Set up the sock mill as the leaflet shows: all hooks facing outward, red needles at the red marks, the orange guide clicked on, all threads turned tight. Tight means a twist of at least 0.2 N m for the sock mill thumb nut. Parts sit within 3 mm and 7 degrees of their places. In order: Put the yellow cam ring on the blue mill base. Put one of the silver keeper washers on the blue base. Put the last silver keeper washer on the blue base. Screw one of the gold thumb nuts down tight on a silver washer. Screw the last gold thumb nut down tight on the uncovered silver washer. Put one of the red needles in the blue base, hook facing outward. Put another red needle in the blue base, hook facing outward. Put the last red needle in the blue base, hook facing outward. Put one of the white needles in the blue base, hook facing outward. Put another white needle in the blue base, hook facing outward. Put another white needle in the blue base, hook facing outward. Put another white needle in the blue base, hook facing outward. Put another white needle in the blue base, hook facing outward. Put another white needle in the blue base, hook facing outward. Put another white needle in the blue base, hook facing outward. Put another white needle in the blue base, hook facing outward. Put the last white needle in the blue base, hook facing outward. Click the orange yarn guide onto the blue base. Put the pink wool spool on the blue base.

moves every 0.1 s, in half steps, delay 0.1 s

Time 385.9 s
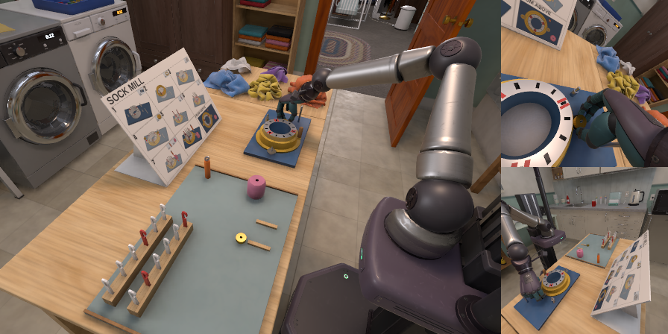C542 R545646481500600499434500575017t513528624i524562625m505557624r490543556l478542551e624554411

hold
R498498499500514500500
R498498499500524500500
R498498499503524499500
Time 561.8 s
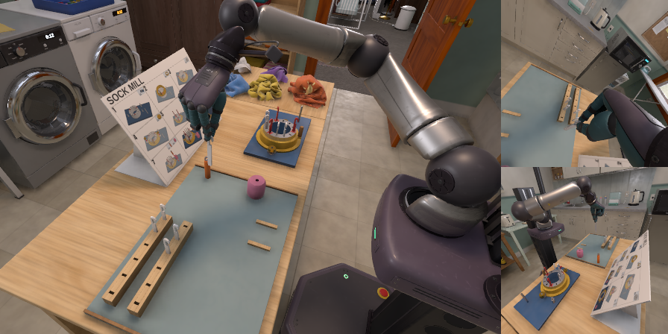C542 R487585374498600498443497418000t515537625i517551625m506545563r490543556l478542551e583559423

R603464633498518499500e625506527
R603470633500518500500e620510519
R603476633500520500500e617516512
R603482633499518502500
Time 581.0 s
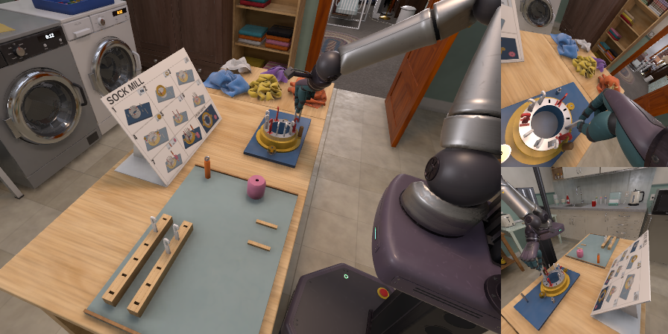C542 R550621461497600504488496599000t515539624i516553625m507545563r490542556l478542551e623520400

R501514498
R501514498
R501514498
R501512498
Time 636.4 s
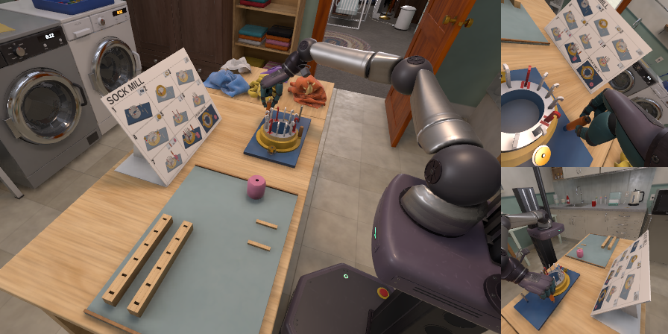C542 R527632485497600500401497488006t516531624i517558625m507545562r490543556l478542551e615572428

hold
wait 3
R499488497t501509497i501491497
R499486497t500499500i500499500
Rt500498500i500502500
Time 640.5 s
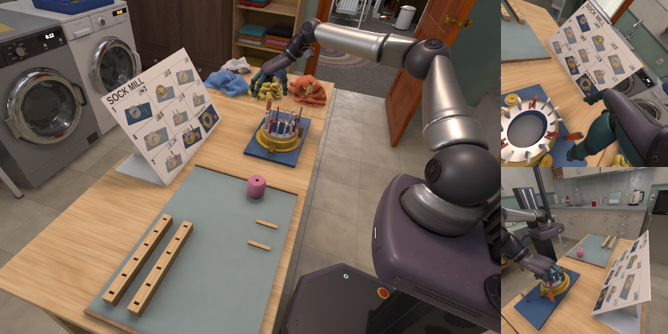C542 R525616474500600500401500488088t515496624i524597627m506600626r490540566l479539559e620559425

R486498372500496500500t500505500m500496499e546460478
R483502343500492500500t500503500i500500499m500496500
R481504332499490502500t500503500
R481508325499490502500t501508500i500497500m500493500r500500498l500501499
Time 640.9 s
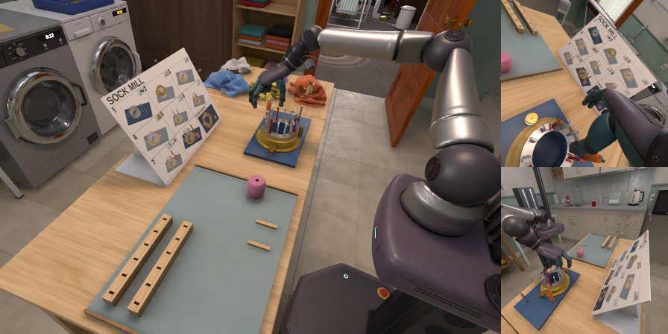C542 R522616450500600500401500485077t515501624i524592626m506593625r490540566l479539559e627551421

R481512325499490502500t500501500i500499500m500499500r499500500l500501500e511450473
R481516325500490500500t500499500r500500501e498450474
R483520326500490500500i500502500r500500501l500500501
R482526328500488500500i500501500
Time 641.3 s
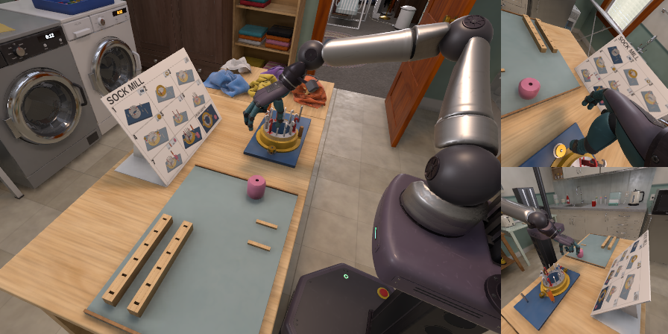C542 R518619421500600501402500479074t515502625i524591626m506592625r490540566l479540559e627541416

R483534331499490502500
R485548349497492501500
R488558376497494501500
R495562419
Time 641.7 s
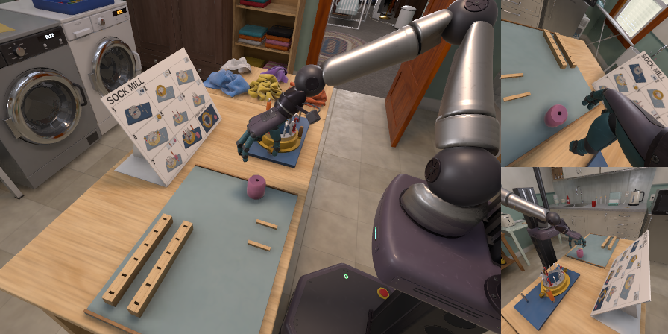C542 R515625397500600500403500474075t515502625i524592626m506592625r490540566l479539560e620533412

R498556457
R501538484
hold
R501506498
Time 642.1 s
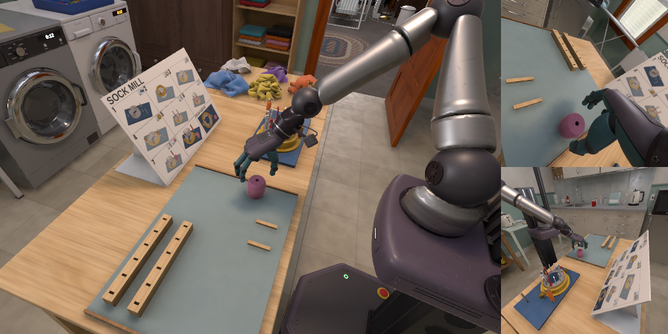C542 R514634389500600500404500473075t515502625i524592626m506592625r490540566l479539560e610530411

hold
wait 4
R502498501
hold
hold
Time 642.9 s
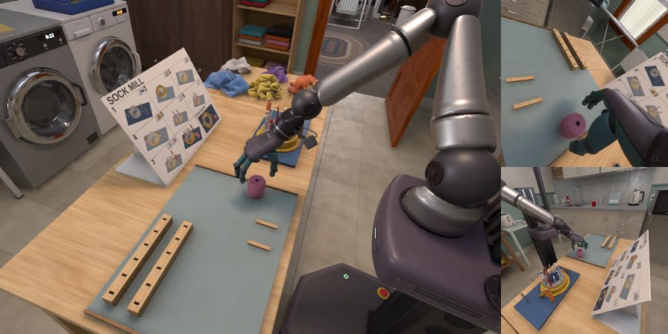C542 R514635389500600500404500473075t515502625i524592626m506592625r490540566l479539560e610531412

hold
R501500498
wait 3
R503518499t500504500i500496500m500495500
R504536498
R502548497t500504500i500496500m500495500
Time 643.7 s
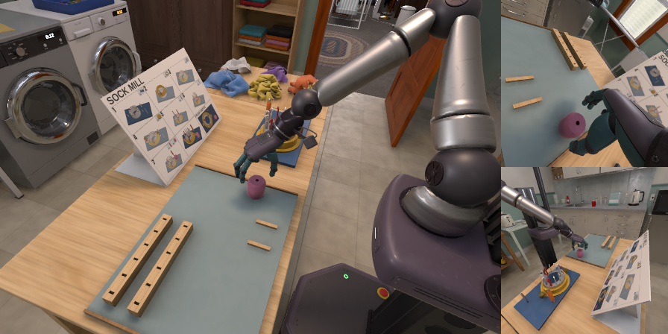C542 R514636389500600500404500473072t515503625i524590626m506590625r490540566l479539560e608531412

R502546497t500504500i500495500m500495500
R501532498t500504500m500495500
Ri500495500m500495500
Rt500504500i500495500m500495500
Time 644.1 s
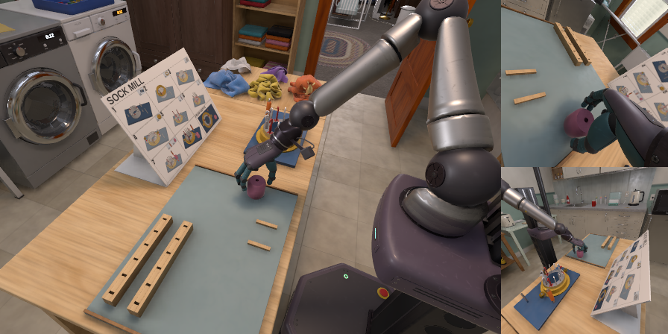C542 R514644389500600499404500473061t515508625i524585625m506583625r490540566l479539560e603533413

Rt500504500i500495500m500495500
Rt500504500i500495500m500495500
Rt500504500i500495500m500495500
Rt500504500i500495500m500495500
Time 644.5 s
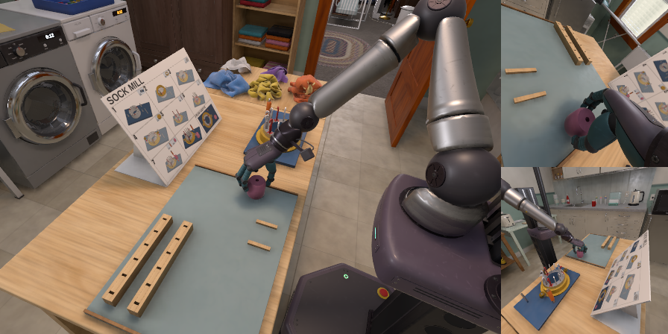C542 R514644389500600500404500473051t515512625i524578626m506577625r490540566l479539560e603532413

Rt500499500i500495500m501500500
Rt500504500i500499500m500498500
R503494499t501511498i499496499m500496498r500500498l500500498
R503476499t501519498i499494499m500492498r500500497e520496499
R505452503t501518497i499492498l501500497e541494497
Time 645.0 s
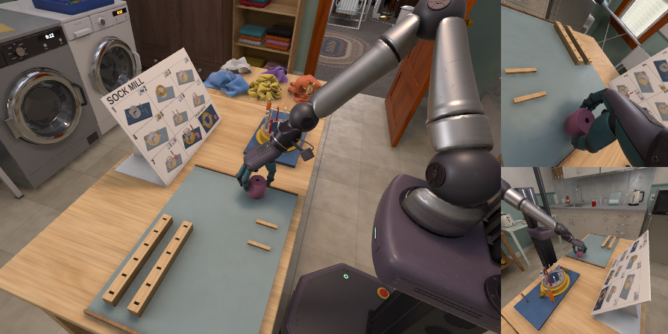C542 R514644389500600500404500473048t515513624i524576625m506576625r490540565l479539559e604532413

R513426523500502500500t501518498i499490499m500490498r500500497e574498498
R522408549500506500500t501518497r500500497l501501498e600504496
R538402582500512500500l501500498e617512492
R550406607500518500500r500500497l500500498e618516486
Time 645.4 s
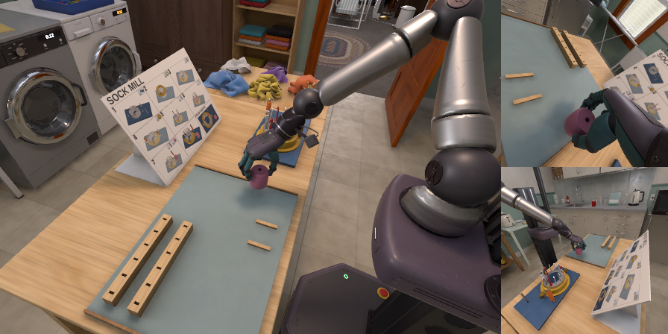C542 R516631394500600500403500475047t515514624i524576626m506576625r490540562l479540556e619532412

R560420625500524500500e610516481
R562430637500526500500r500501497l500500498e594516479
R564442641500528500500e577516480
R564450643500528500500r500501498l500501498e563516482
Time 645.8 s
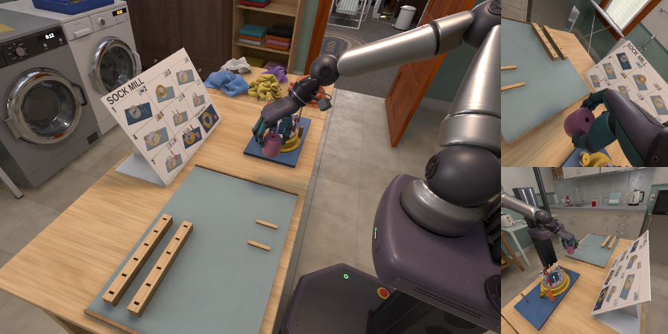C542 R526617416499600500401499489047t515514624i524576626m506576625r490541559l479540554e637535408

R566458644500530500500e550518488
R567466647501530498500t500518497r499501498e536520493
R567472647501528498500
R567478647501528498500l500501499
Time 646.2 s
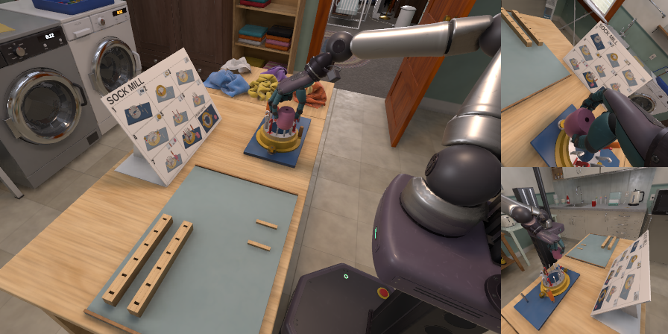C542 R538610441500600500400500507047t515514624i524576626m506576625r490542557l478541552e644539407

R568484648500528500500
R568492648500528500500i499491498r500502499
R567506647500526500500e495540528
R564518643501524498500e489548534
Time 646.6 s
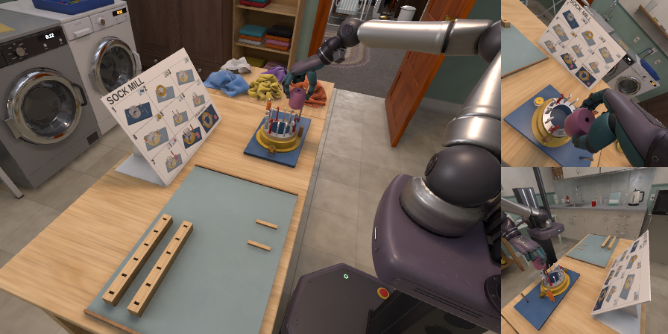C542 R550608467499600499403500523047t515514624i524576626m506576625r490543556l478542551e645544409

R556538623501518498500
R544554595503512499500
R527560557
R512556528
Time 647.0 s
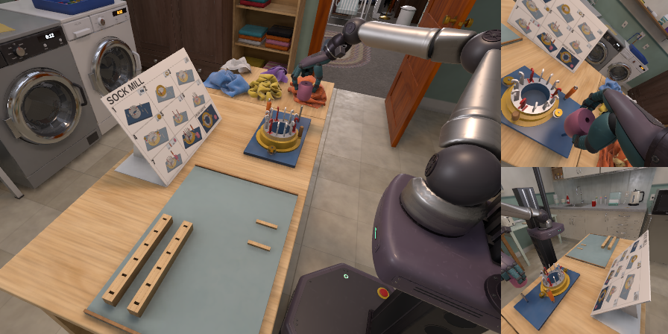C542 R560615488500600499406500533047t515514624i524576625m506576625r490543556l478542551e643553415

R504536508
hold
hold
hold
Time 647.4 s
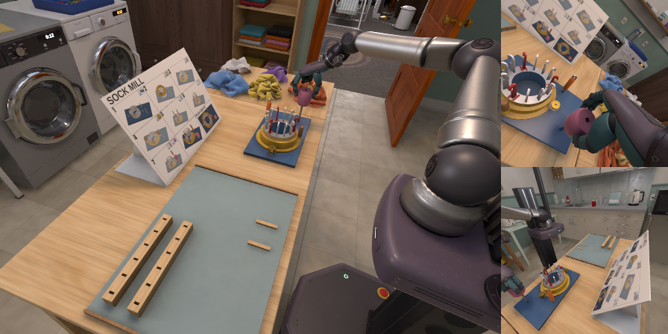C542 R561621490500600500406500533047t515514624i524576625m506576625r490543556l478542551e643555416

hold
Rt502519498
hold
R501498496
hold
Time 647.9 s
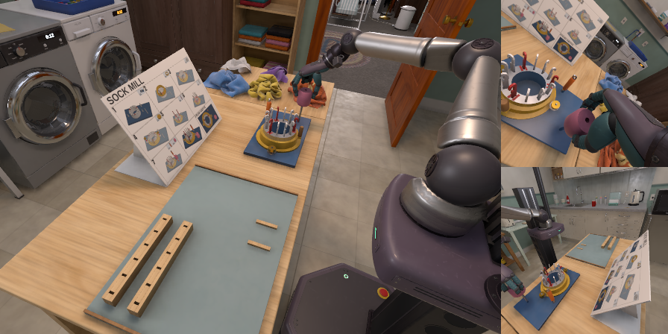C542 R561621490500600500406500533047t515514625i524576625m506575625r490543556l478542551e643555416

hold
R499496497
hold
hold
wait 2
